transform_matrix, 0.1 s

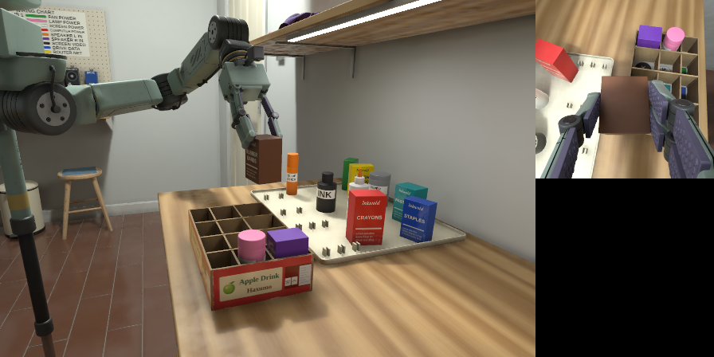R 655 -223 997, 14 -63 -77, -98 -22 0, 47. Base. Camera 495 -831 1082, 26 93 -26, 96 -27 2
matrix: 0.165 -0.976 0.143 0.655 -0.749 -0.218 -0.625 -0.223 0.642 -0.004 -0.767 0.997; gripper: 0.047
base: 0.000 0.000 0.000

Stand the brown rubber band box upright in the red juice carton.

matrix: 0.072 -0.995 0.066 0.635 -0.764 -0.098 -0.638 -0.240 0.642 -0.004 -0.767 0.972; gripper: 0.038
